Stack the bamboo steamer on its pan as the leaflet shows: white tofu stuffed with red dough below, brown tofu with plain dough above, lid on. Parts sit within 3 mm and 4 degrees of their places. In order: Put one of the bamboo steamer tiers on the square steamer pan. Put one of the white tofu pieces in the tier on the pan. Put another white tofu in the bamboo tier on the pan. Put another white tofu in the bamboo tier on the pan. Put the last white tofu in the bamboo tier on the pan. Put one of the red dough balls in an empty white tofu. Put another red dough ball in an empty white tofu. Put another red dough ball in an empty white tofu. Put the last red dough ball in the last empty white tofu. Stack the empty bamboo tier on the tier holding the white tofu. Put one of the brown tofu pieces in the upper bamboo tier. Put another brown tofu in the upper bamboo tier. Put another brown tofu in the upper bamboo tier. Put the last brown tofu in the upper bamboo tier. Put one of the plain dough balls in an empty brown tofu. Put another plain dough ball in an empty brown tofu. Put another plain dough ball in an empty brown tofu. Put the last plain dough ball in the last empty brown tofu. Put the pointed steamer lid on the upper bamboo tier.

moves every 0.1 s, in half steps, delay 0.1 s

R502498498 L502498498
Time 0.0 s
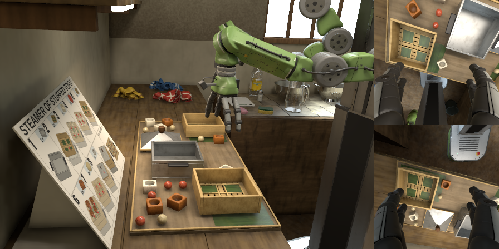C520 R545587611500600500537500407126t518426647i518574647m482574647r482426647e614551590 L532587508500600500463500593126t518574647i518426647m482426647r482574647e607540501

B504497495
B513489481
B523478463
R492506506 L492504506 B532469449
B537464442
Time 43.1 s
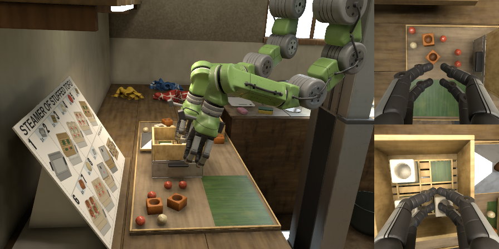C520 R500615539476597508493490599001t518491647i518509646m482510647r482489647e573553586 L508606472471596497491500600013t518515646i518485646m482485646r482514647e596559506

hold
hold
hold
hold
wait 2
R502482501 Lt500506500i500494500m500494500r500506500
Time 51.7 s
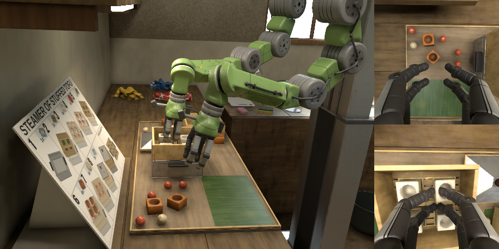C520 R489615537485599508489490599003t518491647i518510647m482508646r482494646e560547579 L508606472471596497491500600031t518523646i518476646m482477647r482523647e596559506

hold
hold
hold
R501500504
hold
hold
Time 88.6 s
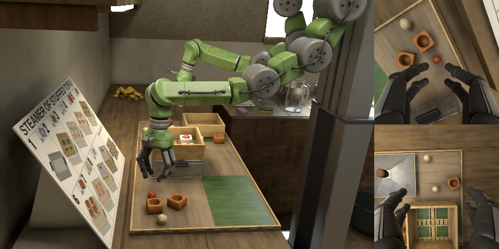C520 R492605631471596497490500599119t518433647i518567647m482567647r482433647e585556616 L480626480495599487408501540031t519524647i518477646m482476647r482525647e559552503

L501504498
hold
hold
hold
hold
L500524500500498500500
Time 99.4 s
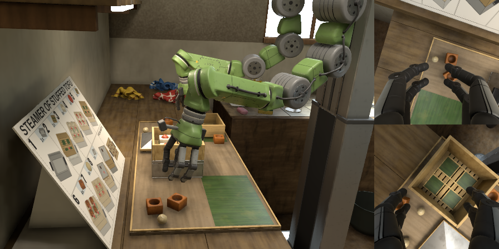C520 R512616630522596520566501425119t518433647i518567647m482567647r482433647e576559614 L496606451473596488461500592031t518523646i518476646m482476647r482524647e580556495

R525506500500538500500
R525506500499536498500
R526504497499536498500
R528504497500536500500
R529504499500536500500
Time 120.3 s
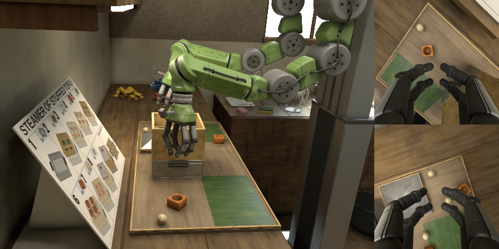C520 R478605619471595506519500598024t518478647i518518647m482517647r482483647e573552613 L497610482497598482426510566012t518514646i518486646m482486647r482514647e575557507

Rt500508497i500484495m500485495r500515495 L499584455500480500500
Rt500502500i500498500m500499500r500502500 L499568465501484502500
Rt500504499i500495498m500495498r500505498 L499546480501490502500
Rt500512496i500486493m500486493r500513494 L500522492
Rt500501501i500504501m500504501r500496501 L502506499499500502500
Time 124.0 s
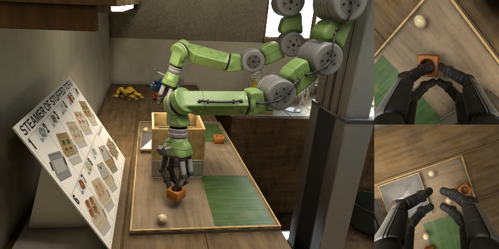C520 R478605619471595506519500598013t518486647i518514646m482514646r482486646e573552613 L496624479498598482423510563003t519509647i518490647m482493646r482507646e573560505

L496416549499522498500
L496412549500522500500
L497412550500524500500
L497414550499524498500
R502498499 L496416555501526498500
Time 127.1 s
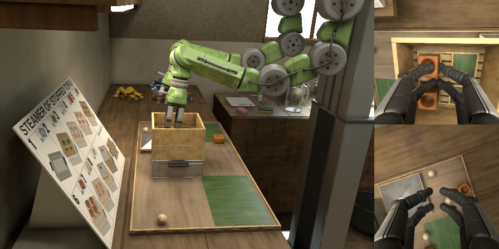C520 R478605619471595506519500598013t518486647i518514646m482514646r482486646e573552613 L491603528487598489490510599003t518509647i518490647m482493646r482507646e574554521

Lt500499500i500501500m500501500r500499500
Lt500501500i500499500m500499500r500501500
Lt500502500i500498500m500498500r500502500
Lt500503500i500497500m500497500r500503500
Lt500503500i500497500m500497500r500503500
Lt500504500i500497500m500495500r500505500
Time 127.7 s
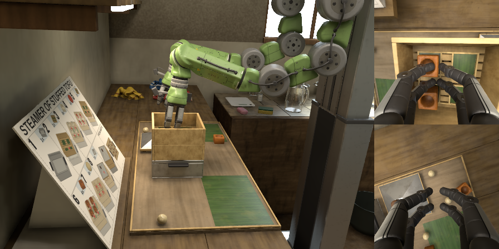C520 R478605619471595506519500598013t518486647i518514646m482514646r482486646e573552613 L491603527486598489490510599009t518512647i518487647m482490646r482510646e574554521

hold
hold
Lm500498501r500502501
Lt500499500
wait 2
R506506509501492498500 L503484497
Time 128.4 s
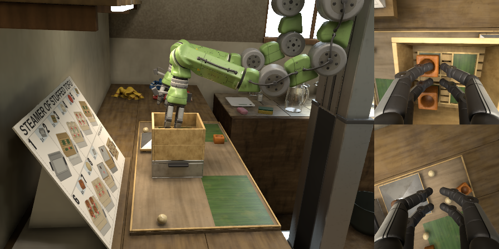C520 R478605619471595506519500598013t518486647i518514646m482514646r482486646e573552613 L491603527486598489490510599013t518514647i518485647m482486647r482514647e574554521

R509516520503484495500 L503464495
R515524533503476495500 L500438485501502502500
R517530541504468493500 L498420469
R520536544504466493500 L495418448501500504500
R520536544506466492500 L494430427
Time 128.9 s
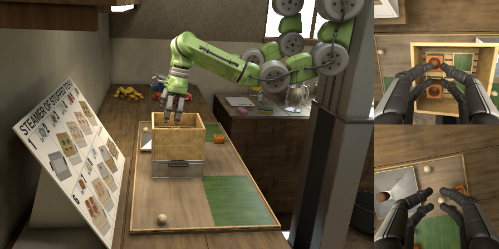C520 R481612627475597503498497600013t518486647i518514646m482514646r482486646e573552616 L490588523485598489491509599013t518514647i518485647m482486647r482514647e573548519

R520536544507466494500e495496514 L492452413503500503500
R518534545507466494500 L489474404503500505500
R520536544509466494500 L490498399502500506500
R519534543509466494500 L490518399502500506500
R516526537507472496500 L491530401502500506500
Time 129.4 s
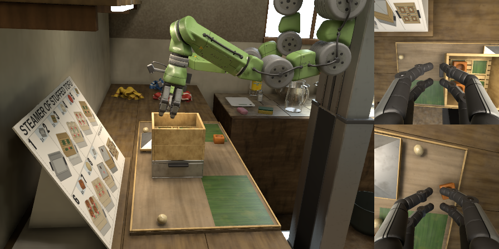C520 R486623641482598501463492592013t518486647i518514646m482514646r482486646e572552620 L486582495480598492490506599013t518514647i518485647m482486647r482514647e571546509

R511520528506480498500 L491538403502500506500
R508510514504490499500 L492544407502500508500
L491548409502500508500
R502498499500500500500 L491550409502500508500
L491550411502500508500
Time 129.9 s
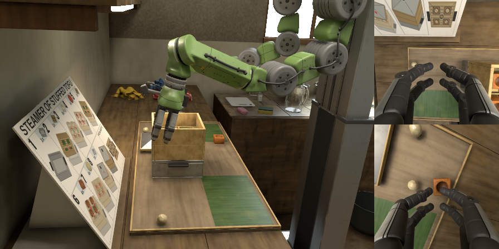C520 R488626644483598502454490588013t518486647i518514646m482514646r482486646e572553621 L483593472476597495490503599013t518514647i518485647m482486647r482514647e570549498

L492550413502500506500
L493548419502500506500
L494536436502500506500
L497524457
L501510479499500504500
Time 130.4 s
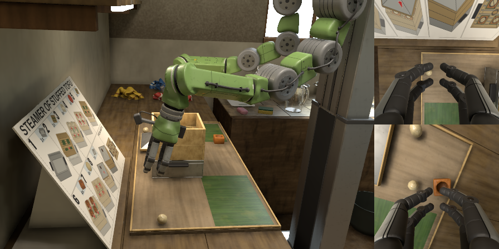C520 R487626644483598502454490588013t518486647i518514646m482514646r482486646e572553621 L481605451472596497490500600013t518514647i518485647m482486647r482514647e567549489

L501502496
hold
R502500501
hold
hold
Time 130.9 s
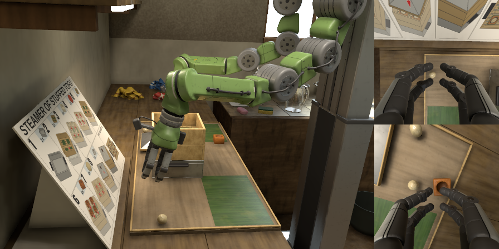C520 R488626644483598502454490588013t518486647i518514646m482514646r482486646e572553621 L481606449470595497491500600013t518514647i518485647m482486647r482514647e567549488

R502522499e496516501 Le496508499
R502544499
R502546501
R501534502
R504522501
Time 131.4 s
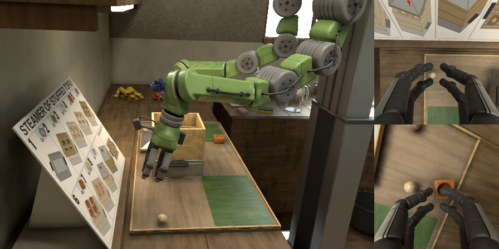C520 R487635644483599502454490588013t518486647i518514646m482514646r482486646e571556622 L480606449470595497491500600013t518514647i518485647m482486647r482514647e567550488

hold
hold
hold
hold
Rt500506499i500495500m500496500r500504500
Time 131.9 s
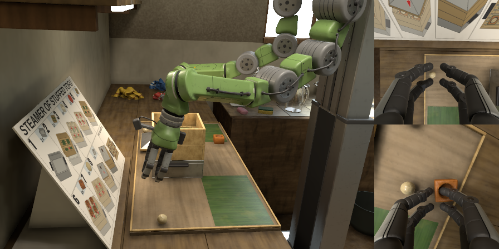C520 R488636644483598502454490588012t518486647i518514646m482514646r482486646e571556622 L481606449470595497491500600013t518514647i518485647m482486647r482514647e567550488

Rt500506499
Rt500505500i500495500m500495500
R502498499t500504500i500495500m500495500r500504500
Rt500499500i500500499m500495500r500504500
Ri500500499m500495500r500504500
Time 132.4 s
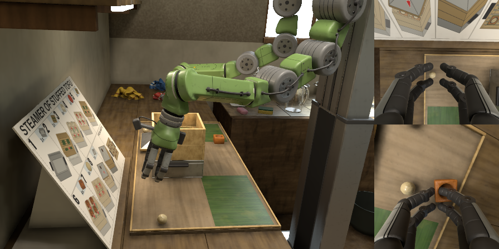C520 R488636644483598502454490588004t518491647i518511647m482508647r482491646e571556622 L481606449470595497491500600013t518514647i518485647m482486647r482514647e567550488

Ri500500499r500504500
Rt500504499i500495499m500497499r500502499
R502492499t500504499
R502482499
R501468489i500495498m500498498r500502499
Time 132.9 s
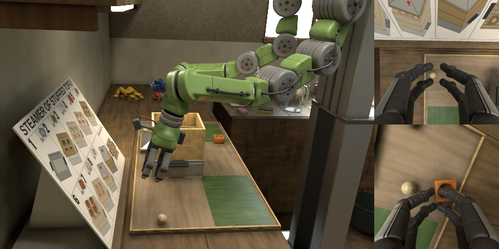C520 R488634644483598502454490588004t518491646i518510647m482506647r482492646e571556621 L480606449470595497491500600013t518514647i518485647m482486647r482514647e567550488

R504456474500502500500
R504450451500506500500
R504450429500508500500
R503450417500508500500
R502448413498508501500
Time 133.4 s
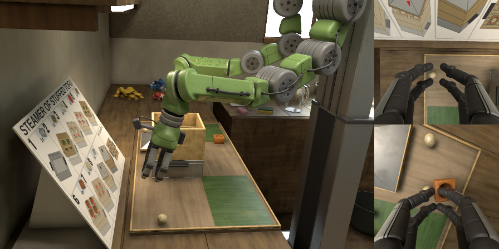C520 R488620627482598504459489591003t518491646i518510647m482506646r482492646e576554616 L481606449470595497491500600013t518514647i518485647m482486647r482514647e567550488

R502448411498508499500
R502448411499508498500
R502448413500508500500 L502498501
R504448412498510501500
R504450410498510499500
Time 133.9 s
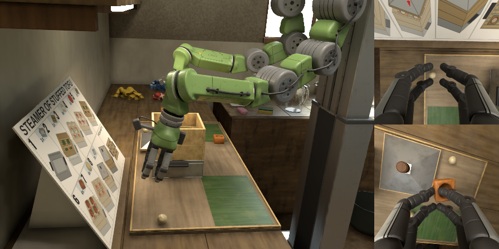C520 R488608605482598505466489594003t518491646i518510647m482506646r482492646e577551609 L481606449470595497491500600013t518514647i518485647m482486647r482514647e567550488

R503454408498510499500
R503458408500508500500
R503460408500508500500
R503460406498510499500
R503460406498510499500
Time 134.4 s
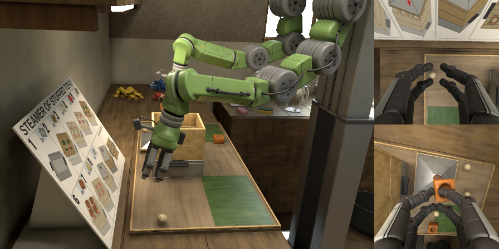C520 R489596579483598506475490596003t518491646i518510647m482506646r482492646e571546601 L481606449470595497491500600013t518514647i518485647m482486647r482514647e567550488

R503458408500510500500
R505460408500508500500
R504462406498508501500
R504468404498510501500
R504482410498510501500
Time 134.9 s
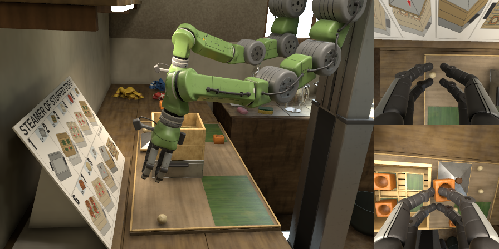C520 R489586552484598508484489598003t518491646i518510647m482506646r482492646e564539588 L481606449470595497490500600013t518514647i518485647m482486647r482514647e567550488

R504500418498508501500
R502526437498506501500
R502552460
R504562483498502501500
R503554497
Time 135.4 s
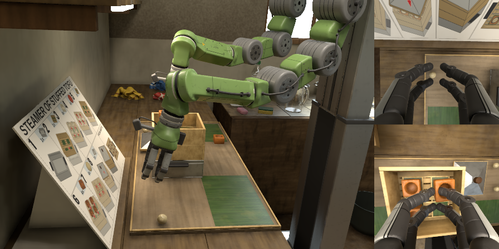C520 R489597537485598509490489599003t518491646i518510647m482506646r482492646e560540579 L481606449470595497491500600013t518514647i518485647m482486647r482514647e567550489

R503536503
R503516503
hold
hold
R501498504
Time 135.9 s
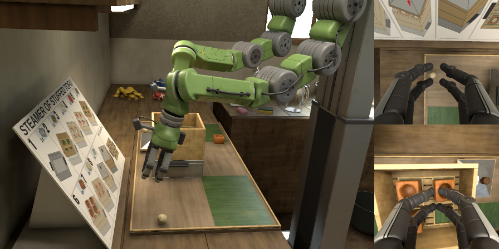C520 R489600537484598508489490599003t518491646i518510647m482506646r482492646e561542579 L481606449470595497491500600013t518514647i518485647m482486647r482514647e567550489

hold
R502498506
R502498506
hold
hold
R503500505500502500500
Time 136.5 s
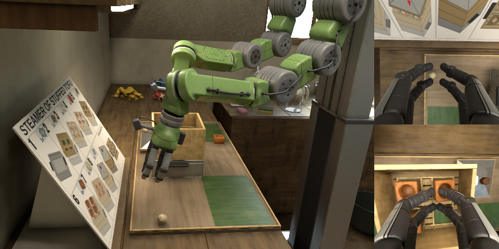C520 R489600537484598508489490599003t518491646i518510647m482506646r482492646e561542579 L481606449470595497491500600013t518514647i518485647m482486647r482514647e567550489

R504504507500504500500
R502506508
R501508504
R502508501
R502506499
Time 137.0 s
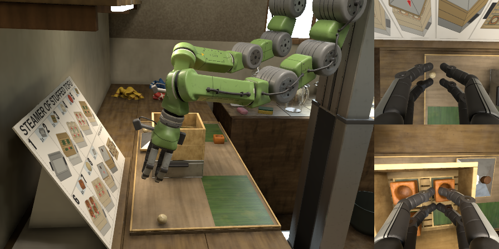C520 R489603538485598509491490599003t518491646i518510647m482506646r482492646e561543580 L481606449470595497491500600013t518514647i518485647m482486647r482514647e567550488

hold
hold
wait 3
R504498501
hold
hold
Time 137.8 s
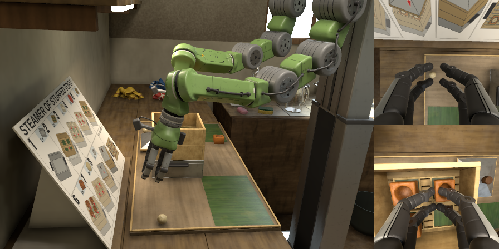C520 R490603538485598509491490599003t518491646i518509647m482506646r482492646e561543580 L481606449470595497491500600013t518514647i518485647m482486647r482514647e567550488

hold
Rt500501500i500498500m500499500r500501500
Rt499500500i500499500m500499500r500501500
Rt500499500i500501500m500501500r500499500
Rt500498500i500502500m500502500r500498500
Rt500498500i500503500m500503500r500497500
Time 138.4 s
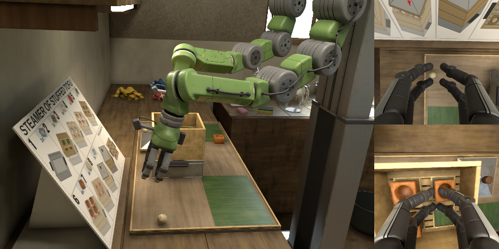C520 R490603538485598509491490599006t518489647i518511647m482507646r482491646e561543580 L481606449470595497491500600013t518514647i518485647m482486647r482514647e567550488

Rt500497500i500503500m500503500r500496500
Ri500503500m500505500r500496500
Rm500505500
Rr500498500
hold
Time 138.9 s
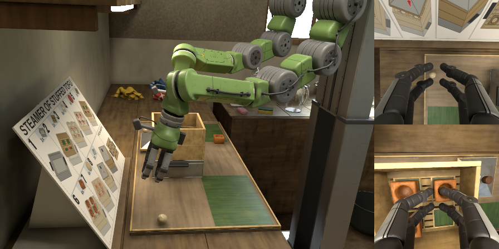C520 R490603538485598509491490599012t518486647i518514647m482513646r482487646e561543580 L481606449470595497491500600013t518514647i518485647m482486647r482514647e567550488

Rr500499500
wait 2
R503482503 Lt500505500i500496500m500495500r500505500
R506460507500502500500 Lt500510500i500491500m500491500r500509500
R515440517500512500500
R526432528500524500500
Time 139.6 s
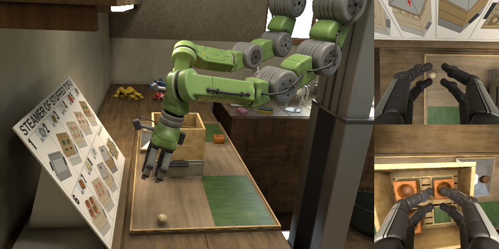C520 R490597538484598509493490599012t518486647i518514647m482514646r482486647e562541581 L481606449470595497491500600024t518520647i518480647m482481647r482519647e567550488

R535444538500532500500
R539464546500536500500
R539480548501538498500
R539488548501538498500
R541492545501538498500
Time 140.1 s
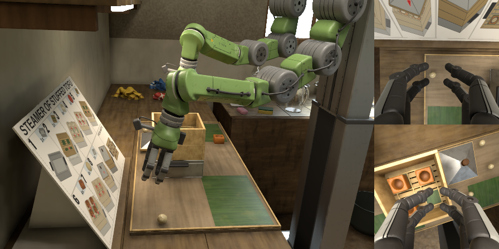C520 R500586549487598512524491597012t518486647i518514647m482514646r482486647e569541587 L481606449470595497491500600031t518524647i518476647m482477647r482523647e567550488

R541492547501538498500
R541494547501538498500
R541500547502540499500
R541504547502540499500
R541510547501538498500
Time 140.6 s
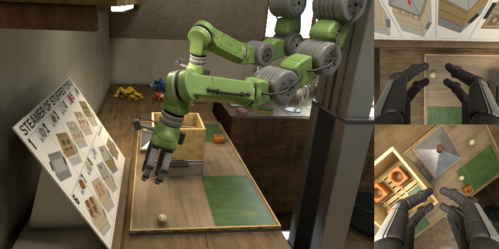C520 R510585561492598516556491582012t518486647i518514647m482514646r482486647e578543595 L481606449470595497491500600031t518524647i518476647m482477647r482523647e567550488

R539522548501538498500
R539536548501538498500
R541554547499538498500
R541566547500538500500e537536530
R540572550502538499500e538538527 Le498498499
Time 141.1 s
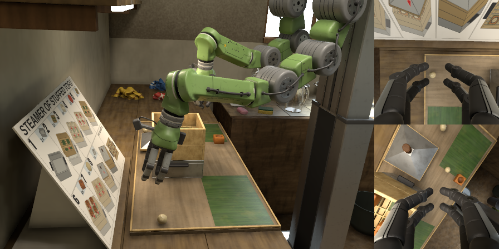C520 R521595574499599517582491557012t518486647i518514647m482514646r482486647e587550603 L481606449470595497491500600031t518524647i518476647m482477647r482523647e567550488

R539572548502538499500
R541570547500538500500
R541570547500536500500
R539572546500536500500
R536570542500534500500
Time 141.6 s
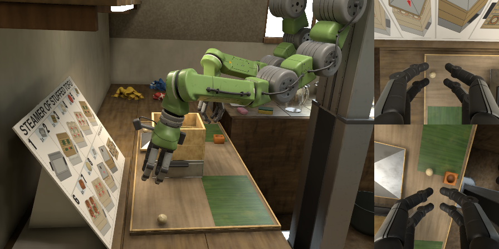C520 R533616587506598516597490521012t518486647i518514647m482514646r482486647e599561610 L481606449470595497491500600031t518524647i518476647m482477647r482523647e567550488

R529558532500526500500
R520542522500516500500
R509522512500508500500
R503506505
hold
